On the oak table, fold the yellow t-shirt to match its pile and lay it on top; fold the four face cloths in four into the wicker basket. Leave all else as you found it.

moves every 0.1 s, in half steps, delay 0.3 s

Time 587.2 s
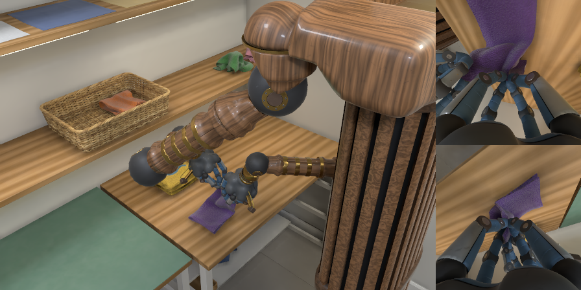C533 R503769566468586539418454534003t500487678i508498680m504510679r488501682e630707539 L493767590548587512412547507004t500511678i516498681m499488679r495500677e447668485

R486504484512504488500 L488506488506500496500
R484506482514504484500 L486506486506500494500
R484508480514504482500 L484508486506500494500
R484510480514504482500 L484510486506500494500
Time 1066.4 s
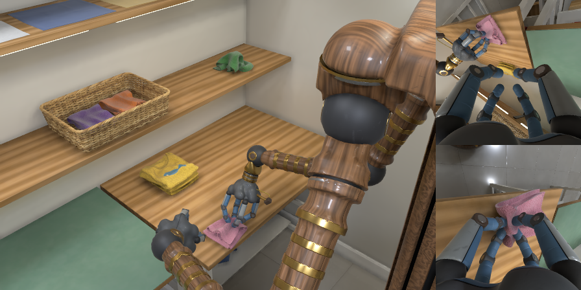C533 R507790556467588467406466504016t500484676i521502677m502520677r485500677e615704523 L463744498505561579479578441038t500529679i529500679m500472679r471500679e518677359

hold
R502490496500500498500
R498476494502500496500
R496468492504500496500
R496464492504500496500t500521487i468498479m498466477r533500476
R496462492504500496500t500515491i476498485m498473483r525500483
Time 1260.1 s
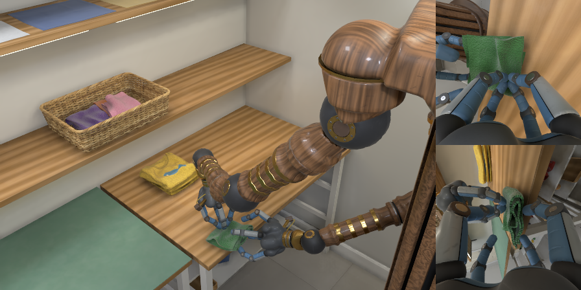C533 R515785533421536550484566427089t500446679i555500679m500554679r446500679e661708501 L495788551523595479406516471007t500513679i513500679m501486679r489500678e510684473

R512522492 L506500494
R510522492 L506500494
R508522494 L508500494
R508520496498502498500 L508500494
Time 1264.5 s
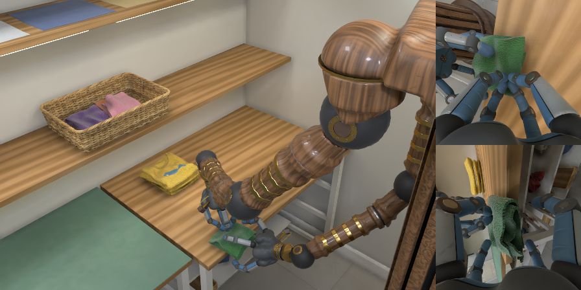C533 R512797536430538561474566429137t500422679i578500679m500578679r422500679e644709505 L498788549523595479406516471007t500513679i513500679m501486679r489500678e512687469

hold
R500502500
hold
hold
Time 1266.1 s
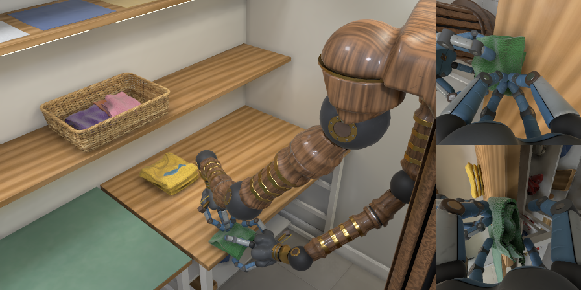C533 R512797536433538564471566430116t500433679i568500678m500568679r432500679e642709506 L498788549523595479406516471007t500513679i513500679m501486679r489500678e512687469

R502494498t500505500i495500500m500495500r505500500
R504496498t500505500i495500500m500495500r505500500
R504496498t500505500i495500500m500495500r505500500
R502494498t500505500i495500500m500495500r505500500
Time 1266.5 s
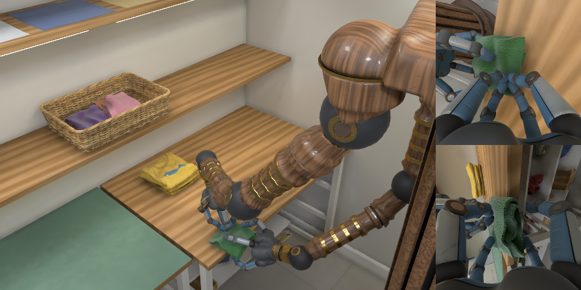C533 R512796535433538564471566430104t500439679i562500679m500563679r437500679e643709506 L498788549523595479406516471007t500513679i513500679m501486679r489500678e512687469

R502494498t500505500i495500500m500495500r505500500
R502494498t500505500i495500500m500495500r506500500
R502494498t500505500i495500500m500495500r506500500
R502494498t500505500i496500500m500495500r506500500
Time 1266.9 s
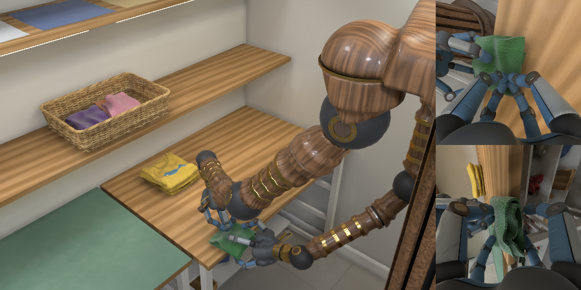C533 R512795535433538564471566430092t500445679i556500679m500557679r443500679e644709505 L498788549523595479406516471007t500513679i513500679m501486679r489500678e512687469

R504496498t500505500i496500500m500495500r506500500
R504496498t500505500i496500500m500495500r506500500
R504494498t500505500i496500500m500495500r506500500
R502494498t500505500i496500500m500495500r506500500
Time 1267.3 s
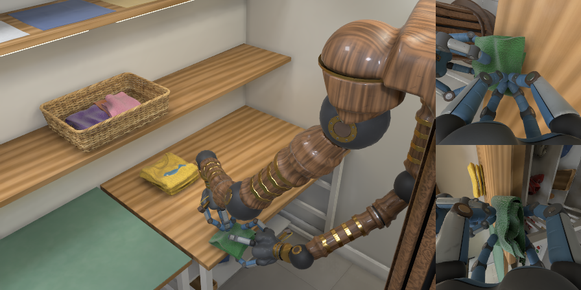C533 R513794535433538564471566430080t500451679i551500679m500551679r450500679e645709505 L498788549523595479406516471007t500513679i513500679m501486679r489500678e512687469

R502494498t500505500i496500500m500495500r506500500
R502494498t500505500i496500500m500495500r506500500
R502494500t500505500i496500500m500495500r506500500
R502494500t500505500i496500500m500495500r506500500
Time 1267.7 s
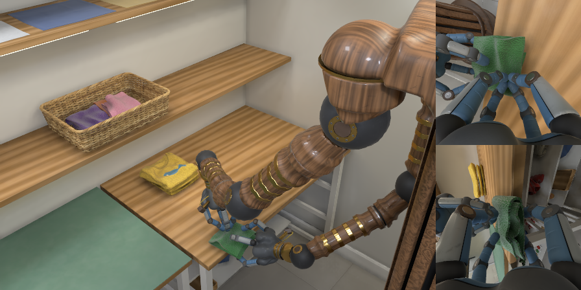C533 R513794535433538564471566430068t500458679i546500679m500546679r457500679e646709505 L498788549523595479406516471007t500513679i513500679m501486679r489500678e512687469

R504494498t500505500i496500500m500495500r506500500
Rt500505500i496500500m500495500r506500500
R502496498t500505500i496500500m500495500r506500500
R502494498t500505500i496500500m500495500r506500500
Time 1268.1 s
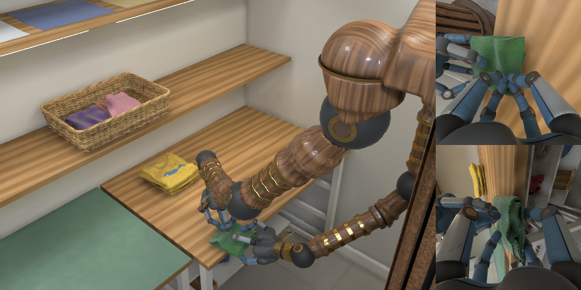C533 R513793534433538564471566430056t500464679i542500679m500540679r464500679e646709505 L498788549523595479406516471007t500513679i513500679m501486679r489500678e512687469

Rt500505500i496500500m500495500r506500499
R502500498t500505500i496500500m500495500r506500499
R504502498t500505500i496500500m500494500r506500500
R504502498t500505500i495500500m500494500r505500500
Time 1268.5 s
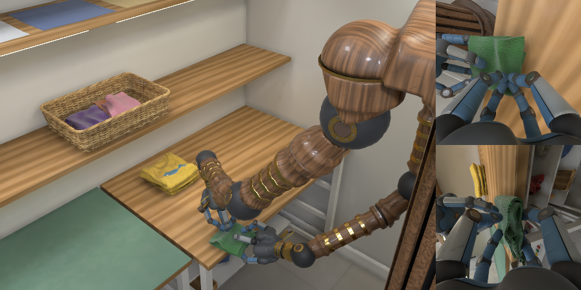C533 R514792534433538564471566430044t500470679i537500679m500534679r470500679e647709504 L498788549523595479406516471007t500513679i513500679m501486679r489500678e512687469

R502502498t500505500i495500500m500494500r505500500
R502502498t500505500i495500500m500494499r506500499
Rt500505500i495500500m500493499r506500499
R502502498t500506500i495500500m500493499r507501499
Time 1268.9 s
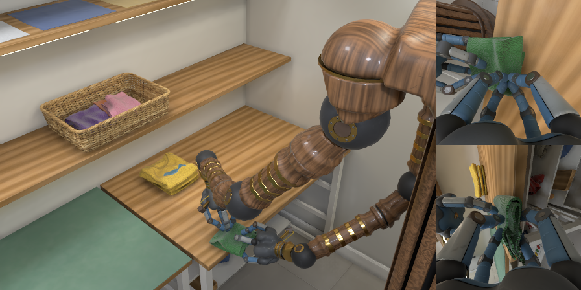C533 R514792534433538564471566430033t500476679i533500679m500528679r476500679e647709504 L498788549523595479406516471007t500513679i513500679m501486679r489500678e512687469

R504502498t500506499i494500499r507501499
R504502498t500507499i494500499m499493499r508501499
R504504498i493500499m499492499r504501498
Rt500502499m499497499r503501498
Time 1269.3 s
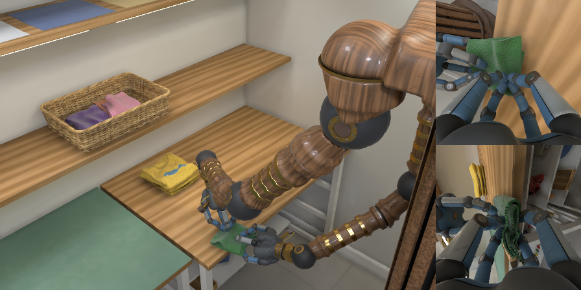C533 R514793534433538564471566430024t500481680i529500680m501524680r479499680e647709505 L498788549523595479406516471007t500513679i513500679m501486679r489500678e512687469

R502502498t500502498i493500499m500497498
Ri492500499
Ri492499499
Ri491499498
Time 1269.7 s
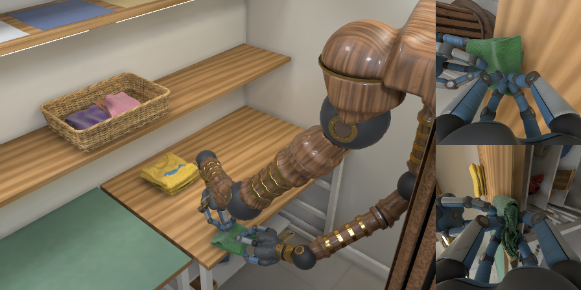C533 R514793533433538564471566431022t500481681i526500680m500523681r479498681e647709505 L498788549523595479406516470007t500513679i513500679m501486679r489500678e512687469

Rt500515492i480499489m499480490r520502489
Rt500526484i465499476m499464477r536502476
Rt500534476i455499464m499455465r546502463
Rr543503466
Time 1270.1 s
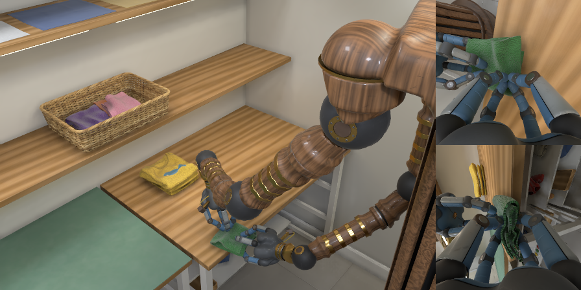C533 R514793533433538564471566431023t500481680i523501681m501523680r479498681e647709505 L498788549523595479406516470007t500513679i513500679m501486679r489500678e512687469

Ri458499467m499460469r539505469
Rr535508472
hold
hold
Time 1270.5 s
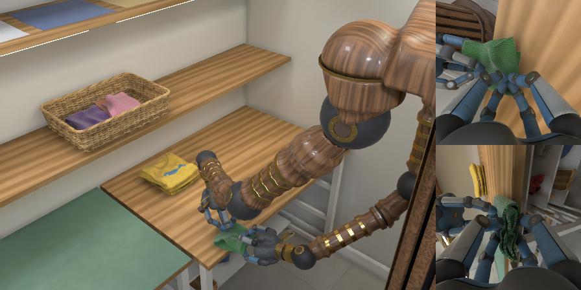C533 R514793534433537564471566431012t500485678i519501678m500517677r490492675e647709505 L498788549523595479406516470007t500513679i513500679m501486679r489500678e512687469

hold
Rt500531478
L498496498m499501499
L492486494t500505500i504500500m499496500r495500501
L484478492502498500500t500512500i512500500m500489500r487500501
L478474490504496498500t500515500i515500500m500486500r484500500
L478470490504496498500r486500500
L476468490504496498500
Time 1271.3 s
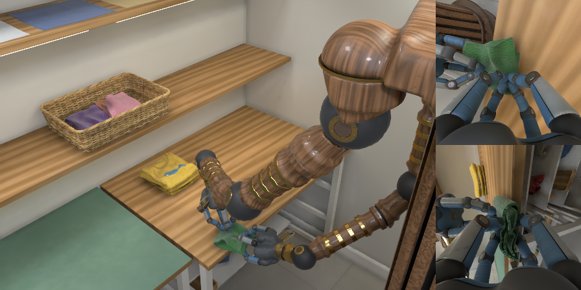C533 R514793534433537564471566431012t500485679i519501678m500517677r490492675e647709505 L497787548523595479406516471009t500514679i513500679m500486679r488500679e511687468

R504500498 L472466488504496500500
R504490500496500498500 L468466486504494500500
R502478500496500496500 L468468482506494500500
R502470502496498496500 L466470480508494500500
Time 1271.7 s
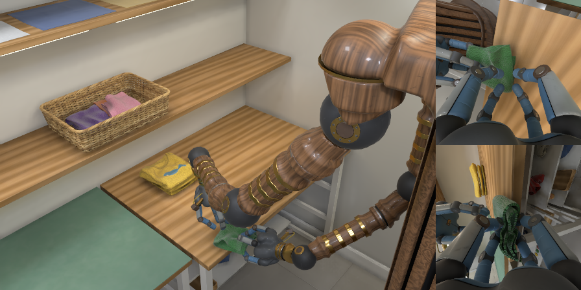C533 R514793533433537564471566431013t500485679i519501678m500517677r490492675e647709505 L492781546524595483407518468036t500528679i527500679m500473678r472500678e509689463

R502466504496498496500 L464472478508492500500
R500462504496498496500 L460472478510490500500
R500462504496498496500 L460474476510490500500
R498460506494498496500 L460476472512490502500e498508462
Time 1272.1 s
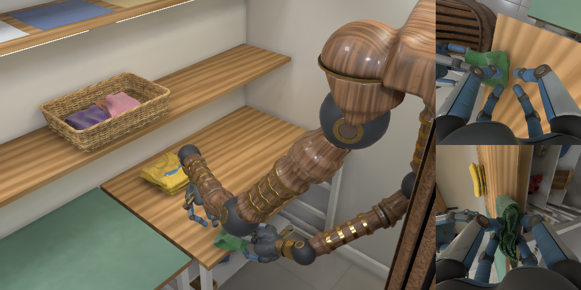C533 R514789534433541563473565429012t500485678i518502678m500517677r490493675e651709503 L484774543525596489408520465037t500529679i528500679m500472679r471500679e508691456

R496460506494498496500 L460478470514488504500
R494458508496500496500 L460478468514486504500
R494458512496498494500 L462480468514488504500
R490456514494498494500 L462480468514488504500
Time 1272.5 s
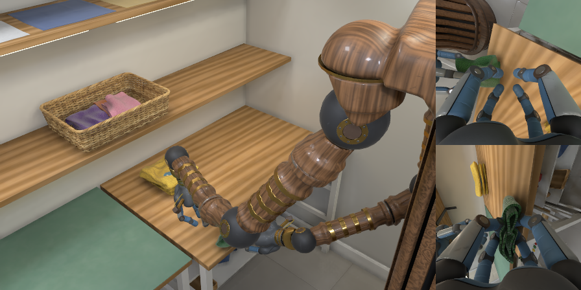C533 R514781535434546560476563426012t500485678i518502678m500517677r490493675e656708502 L475768538525597499411522460037t500529679i528500679m500472679r471500679e508693448

R488454514494498494500 L464480468514486504500
R486454516494498492500 L468480468512488506500
R484452518494496492500 L472480466512488508500
R480450520494496494500 L476480468514488508500
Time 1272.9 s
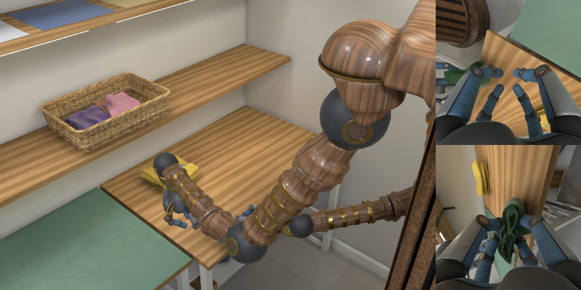C533 R512772537435551557480561423012t500485678i518502678m500517677r490493675e658708501 L465764532522597512415525454037t500529679i528500679m500472679r471500679e512697439

R478450520494498494500 L478480468514488508500
R478448520494498494500 L480478468514488510500
R478448520496498494500 L482478470512488510500
R476444520498500496500 L486478472512488510500
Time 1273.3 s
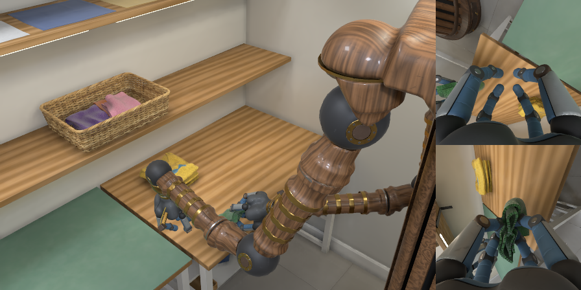C533 R508762540437557552486558420012t500485678i518502678m500517677r490493675e656708502 L458760525515596524418526448037t500529679i528500679m500472679r471500679e519701433

R474442520498500498500 L488478472514488510500
R476442518498500498500 L490478474512490510500
R476438516498500498500 L492478476512490512500
R476436516 L492480476512490512500
